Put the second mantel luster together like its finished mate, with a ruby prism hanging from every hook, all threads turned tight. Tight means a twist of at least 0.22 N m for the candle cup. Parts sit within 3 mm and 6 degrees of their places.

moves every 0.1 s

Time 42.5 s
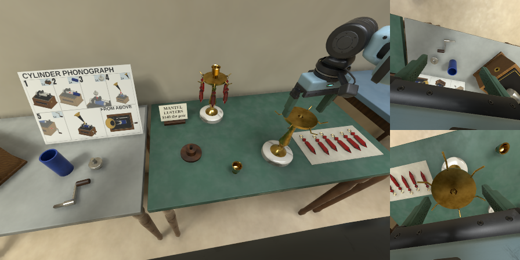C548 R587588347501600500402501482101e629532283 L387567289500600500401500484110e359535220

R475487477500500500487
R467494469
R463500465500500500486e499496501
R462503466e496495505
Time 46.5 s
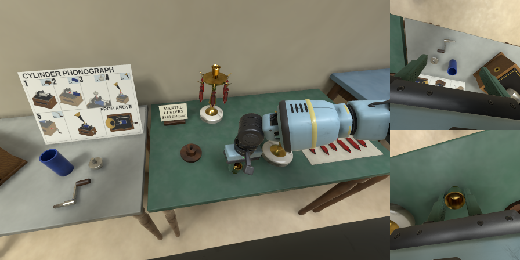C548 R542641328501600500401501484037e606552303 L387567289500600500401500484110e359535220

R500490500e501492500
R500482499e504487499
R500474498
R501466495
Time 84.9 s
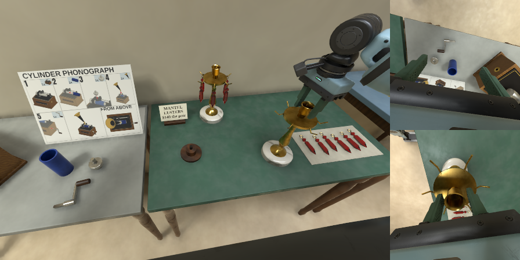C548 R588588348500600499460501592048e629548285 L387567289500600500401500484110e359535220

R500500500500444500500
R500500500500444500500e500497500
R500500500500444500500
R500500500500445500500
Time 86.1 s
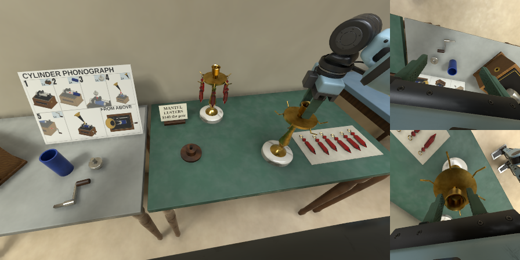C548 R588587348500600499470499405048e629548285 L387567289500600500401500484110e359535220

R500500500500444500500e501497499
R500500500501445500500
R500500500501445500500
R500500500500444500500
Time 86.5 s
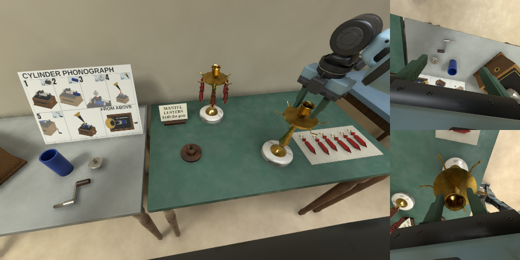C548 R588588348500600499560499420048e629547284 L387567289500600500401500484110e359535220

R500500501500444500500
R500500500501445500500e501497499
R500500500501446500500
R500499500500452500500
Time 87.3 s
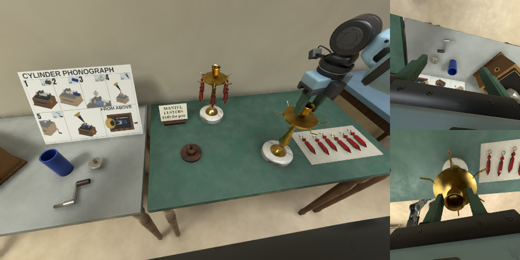C548 R588588348500600499596500527048e629547284 L387567289500600500401500484110e359535220

hold
R500500500500500500485
hold
hold
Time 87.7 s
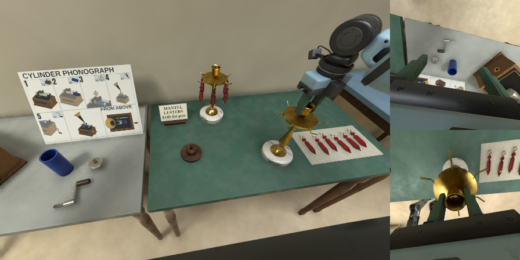C548 R588588348500600499596500527037e629547284 L387567289500600500401500484110e359535220

hold
R500500500500503500500
R500500500500516500500
R500500500500530500500
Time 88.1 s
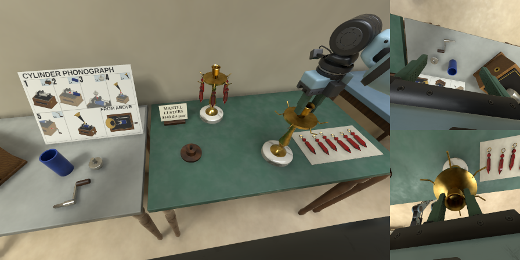C548 R588588348500600499598500517037e629547285 L387567289500600500401500484110e359535220

R500500500500543500500e500498500
R500500500500552500500
R500500500500555500500
R500500500499555500500
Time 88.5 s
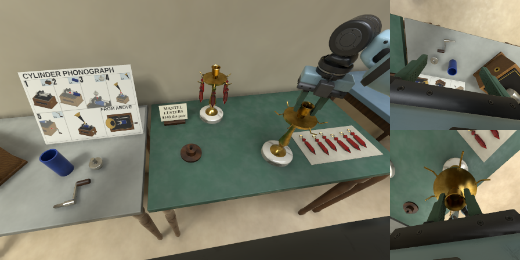C548 R588588348500600500585500447037e629547284 L387567289500600500401500484110e359535220

R500500500499556500500e500500500
R500500500499556500500
R500500500499556500500
R500500500499556500500e500499500
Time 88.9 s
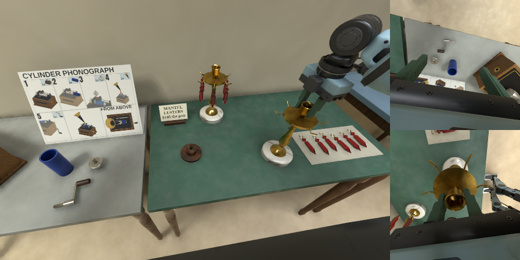C548 R588588348500600499517499401037e629548285 L387567289500600500401500484110e359535220

R500500500499556500500
R500500500499556500500
R500500500499556500500
R500500500499556500500e499499501
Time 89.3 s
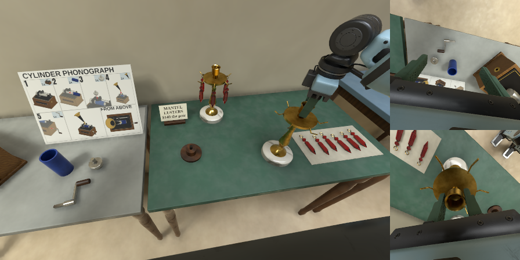C548 R588588348500600499446500416037e629548285 L387567289500600500401500484110e359535220

R500500500499556501500
R500500501499556501500
R500500501499556501500
R500500501500556500500e501499499
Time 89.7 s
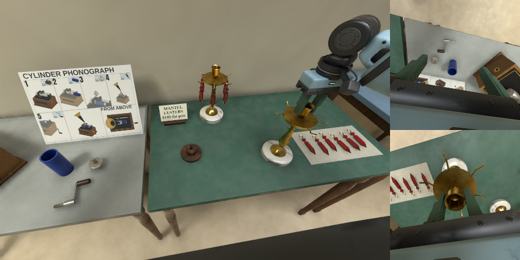C548 R588588348500600498400500496037e629549285 L387567290500600500401500484110e359535220

R500500501500556500500
R500500501500556500500
R500500501500556500500
R500500501500556500500e501499499
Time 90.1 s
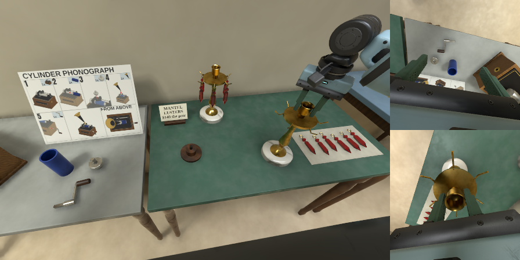C548 R588588348500600499431501572037e629549285 L387567289500600500401500484110e359535220

R500500501500556500500
R500500501500556500500
R501500500499556500500
R500500500499554500500
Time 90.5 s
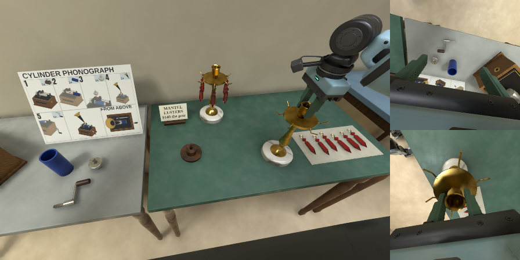C548 R588588348500600499508501600037e629549285 L387567289500600500401500484110e359535220

R500500500499547500500e500498500
R500500500500538500511
R500500500500522500500
hold
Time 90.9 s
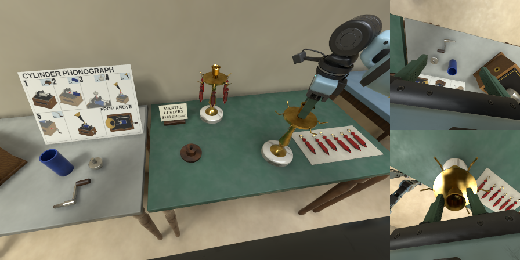C548 R588588348500600500559500581048e629548285 L387567289500600500401500484110e359535220

R500500500500501501500
R500500500500498501500
R501500500500484500500
R500500500500469499500
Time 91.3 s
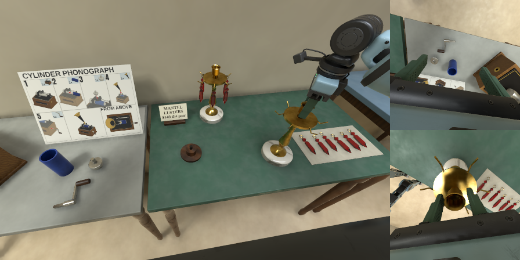C548 R588588348499600500556501583048e629549284 L387567289500600500401500484110e359535220

R500500500500456500500
R500500500500448500500
R500500500501444500500e501498499
R499500500501443500500
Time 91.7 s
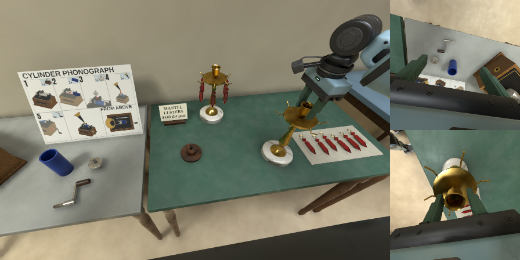C548 R588588348500600499480501598048e629549284 L387567289500600500401500484110e359535220

R500500500500443500500
R500500500500443500500e500498500
R500500500500444500500
R500500500501443500500
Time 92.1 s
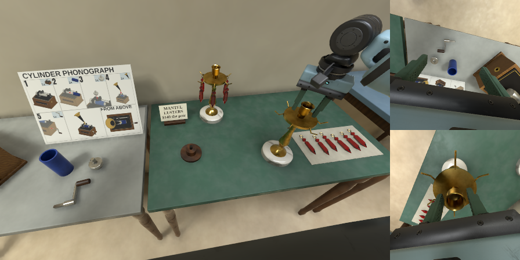C548 R588588348499600499413500549048e629548285 L387567289500600500401500484110e359535220

R500501500501443500500
R501500500500443500500e501497499
R500500500500443499500
R500499500501444500500
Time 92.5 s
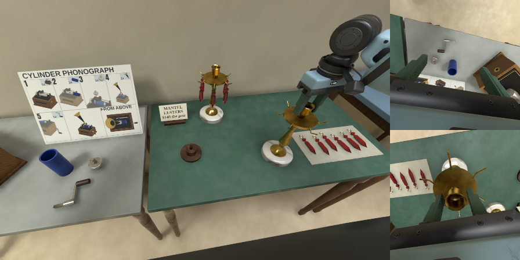C548 R588588348500600499406499465048e629547285 L387567289500600500401500484110e359535220

R500500500501443500500
R500500500500443500500
R500500500500443500500e500498500
R500500500501443500500
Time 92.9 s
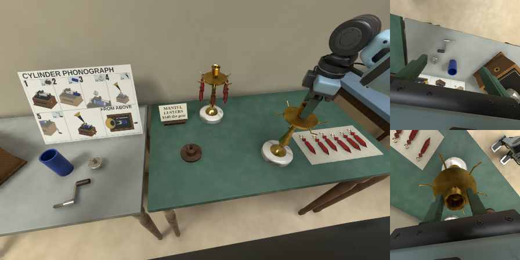C548 R588588348500600499465499406048e629548285 L387567289500600500401500484110e359535220

R500500500501443500500
R500500500500444499500
R500500500500443499500e500497500
R500500500501443500500
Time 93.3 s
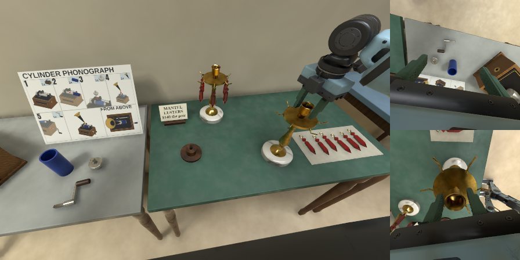C548 R588588348501600499549499413048e629547285 L387567289500600500401500484110e359535220

R500500500501444501500
R500500500500444500500
R500500501500443500500
R500500500501445500500e501497499
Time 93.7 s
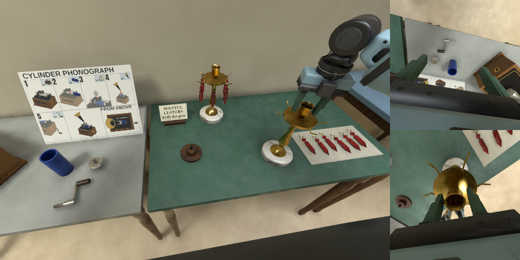C548 R588588348500600499598500480048e629548285 L387567289500600500401500484110e359535220

R500500500501452500500
R500500500500462500500
R500501500500478500500
hold
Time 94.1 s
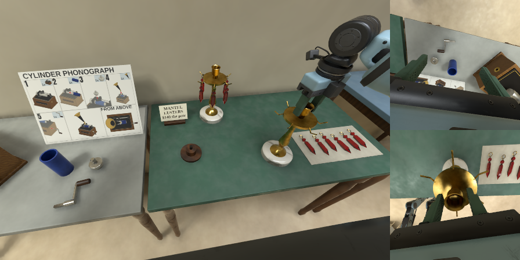C548 R588588348500600499594500535048e629547284 L387567289500600500401500484110e359535220

R500499500500499500500
hold
R500500500500500500479
hold
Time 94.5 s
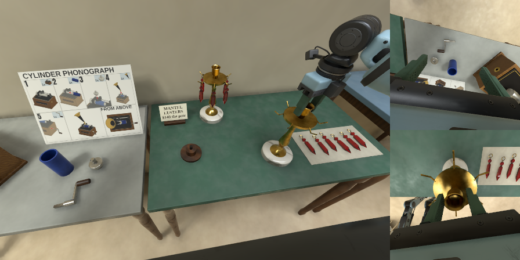C548 R588588348500600499593500537038e629547284 L387567289500600500401500484110e359535220

hold
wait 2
R500502500
R500503500500503500500
R500503500500516500500
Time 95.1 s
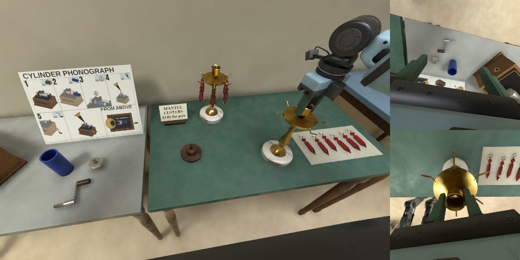C548 R588588348500600499594500535036e629547285 L387567290500600500401500484110e359535220

R500503500500530500500
R500503500500543500500
R500503500499552500500e501499499
R500504500499556501500
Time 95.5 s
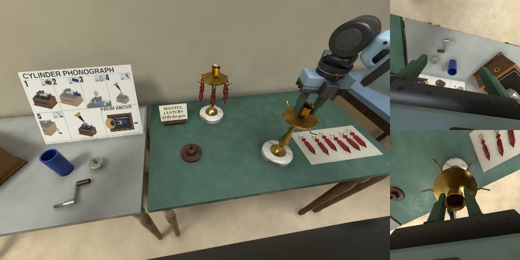C548 R588588348500600500597500476036e629547285 L387567289500600500401500484110e359535220

R500504500499556501500
R500504500499556501500
R500504500500557500500
R500504500500557500500e501499499
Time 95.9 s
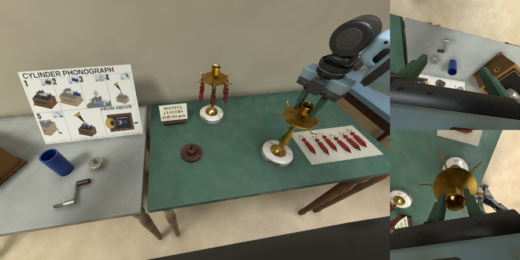C548 R588588348500600500546500411036e629548285 L387567289500600500401500484110e359535220

R500504500499556501500
R500504500499557501500
R500504500499557500500
R500504500499556500500
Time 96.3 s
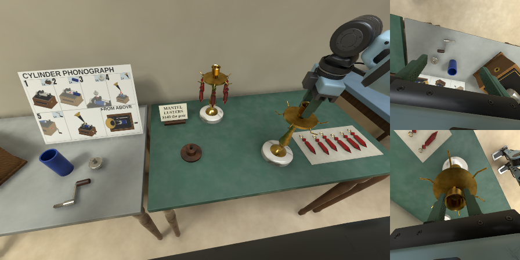C548 R588588348500600500474500403036e629548284 L387567289500600500401500484110e359535220

R500505500499556501500e500500500
R500505500499557501500e500499500
R500505500498556501500e500501500
R500505500498556501500e499502501
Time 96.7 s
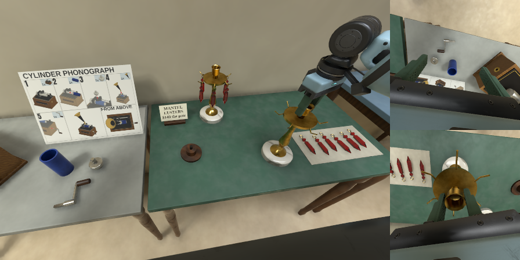C548 R588588348501600500407501464036e629548285 L387567289500600500401500484110e359535221

R500505500499557501500e500502500
R500505500499557501500e500501500
R500505500499557502500
R500505501500556501500
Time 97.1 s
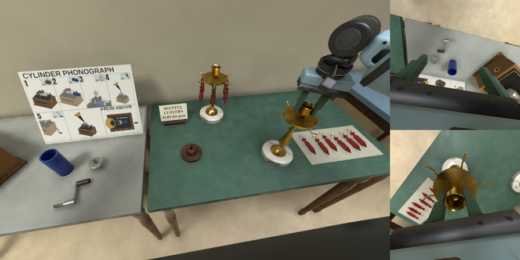C548 R588588348501600499412501547036e629548285 L387567289500600500401500484110e359535220

R500505501500556501500
R500505500500556501500
R500505500500557501500e501501499
R500505500500557501500e501500499
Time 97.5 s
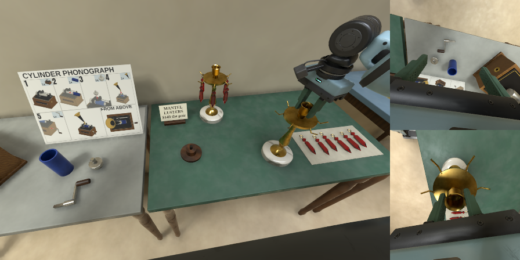C548 R588588348500600500476500597036e629549285 L387567289500600500401500484110e359535220

R500506500499555501500e500501500
R501505500499550500500e500501500
R501504500499540500500
R500504501500524500500
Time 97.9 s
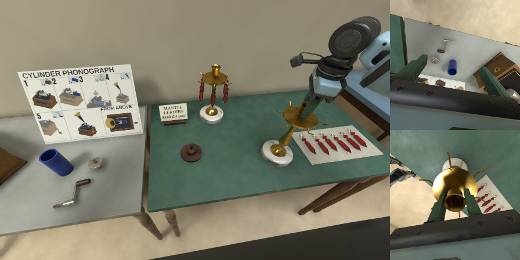C548 R588589348500600500545500589036e629549284 L387567289500600500401500484110e359535220

hold
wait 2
R501505500
R501506500499502500500
R501507500499505500500
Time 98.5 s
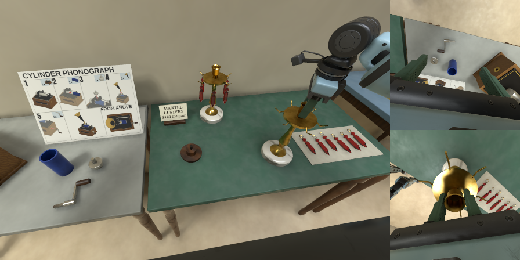C548 R588589348500600500551500586035e629549285 L387567289500600500401500484110e359535220

R501507500499509500500
R501508500499511500500
R501508499499510500500
R501508499499506500500
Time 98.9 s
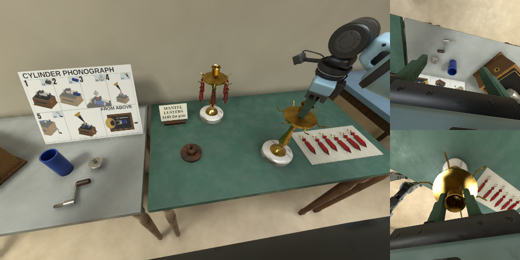C548 R588589348500600500561500579035e629549285 L387567289500600500401500484110e359535221

hold
hold
R500508499499502500524
hold
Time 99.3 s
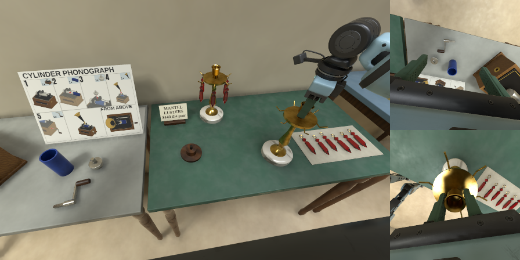C548 R588590348500600499562501578042e629549284 L387567289500600500401500484110e359535220

hold
R500499500
R500497500
R500494500
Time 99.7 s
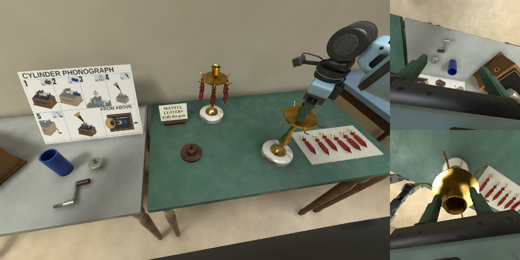C548 R588590348500600499563501577059e629550284 L387567289500600500401500484110e359535220

R500489500
R500482500
R500475500
R500469500
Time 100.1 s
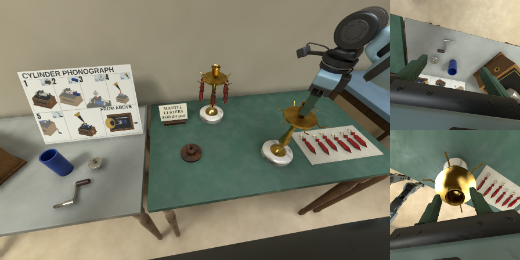C548 R588583348499600499563501577059e628547285 L387567289500600500401500484110e359534220

R500468500
R500469500e497482503
R500477500e498481502
R501489500500500499500
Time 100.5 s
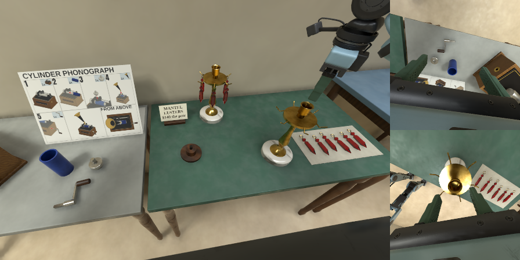C548 R588570348499600499563501577059e627541287 L387567289500600500401500484110e359535220

hold
hold
hold
hold
B499498501
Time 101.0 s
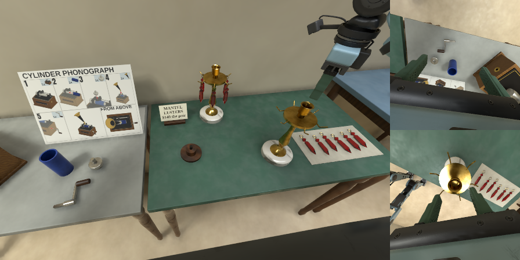C548 R588569348500600499563501577059e627540287 L387567289500600500401500484110e359535220

B498496503
B497494504
B497492505
B496489507
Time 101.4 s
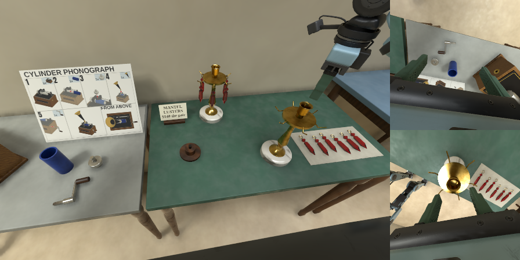C548 R588569348500600499563501577059e627540287 L387567289500600500401500484110e359535220

B495487508
B494486509
B494484511
B493482512
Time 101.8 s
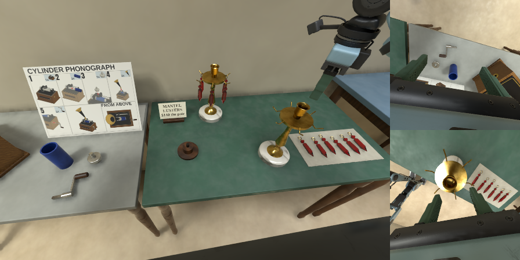C548 R588569348500600499563501577059e626540287 L387567289500600500401500484110e358535221

B492480513
B491478514
B490476516
B490475517
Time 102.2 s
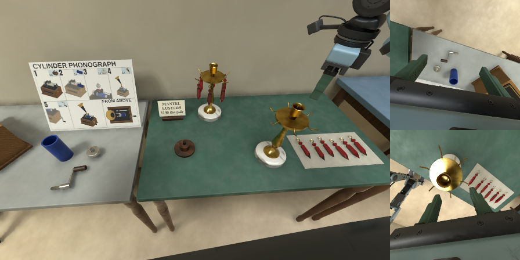C548 R588570348500600499563501577059e626540286 L387567289500600500401500484110e358535222

B490474517
B489472518
B488470519
B488469520
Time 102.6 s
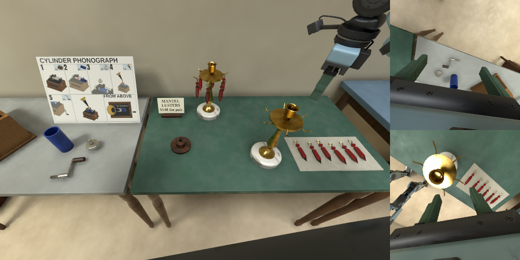C548 R588570348500600499563501577059e627540287 L387567289500600500401500484110e359535220

B487468521
B487466522
B486465523
B486464524
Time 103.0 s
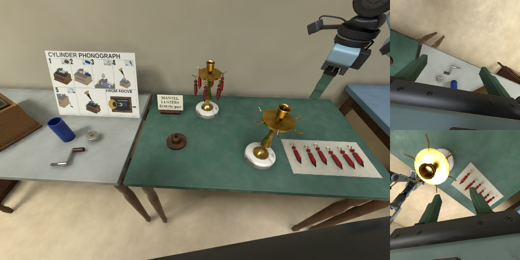C548 R588570348500600499563501577059e627540287 L387567289500600500401500484110e359535220

B486463524
B485463524
B485462525
B485461526
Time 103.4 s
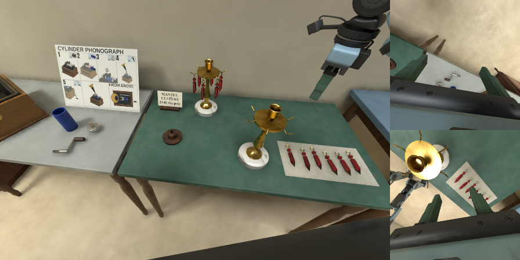C548 R588570348500600499563501577059e627540287 L387567289500600500401500484110e359535220

R500500500 B485460526
B484460526
B484460526
B484460526
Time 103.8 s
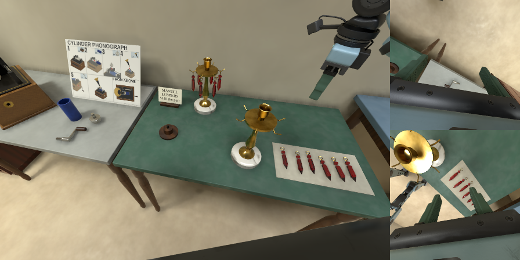C548 R588569348500600499563501577059e625540286 L387567289500600500401500484110e357535222

B485459526
B485459526
B484460527
B484460527
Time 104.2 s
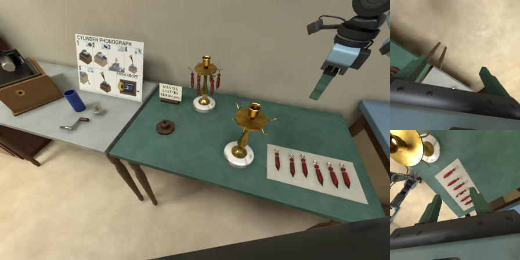C548 R588570348500600499563501577059e625540286 L387567289500600500401500484110e357535222

B485460526
B485461525
B485462525
B485462525
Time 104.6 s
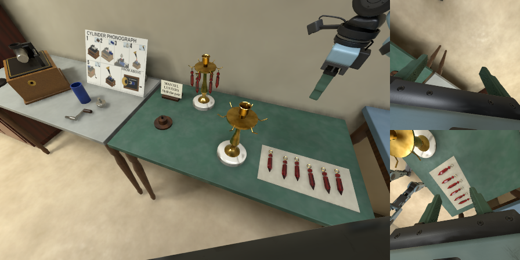C548 R588570348500600499563501577059e625540286 L387567289500600500401500484110e357535222

B485463524
B486464523
B486464523
B487465523
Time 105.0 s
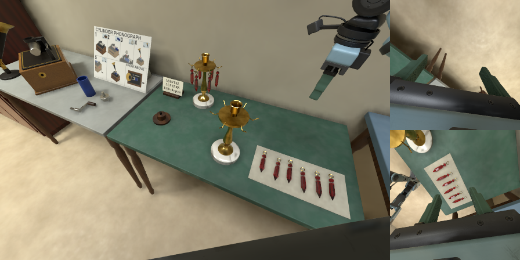C548 R588570348500600499563501577059e625540286 L387567289500600500401500484110e357535222

B487467522
B487469521
B488470520
B489471519
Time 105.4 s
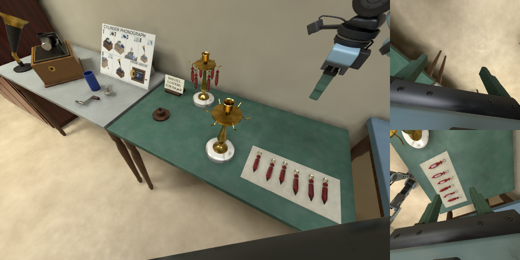C548 R588569348500600499563501577059e626540287 L387567289500600500401500484110e358535222

B489472518
B489474517
B490476515
B491478514
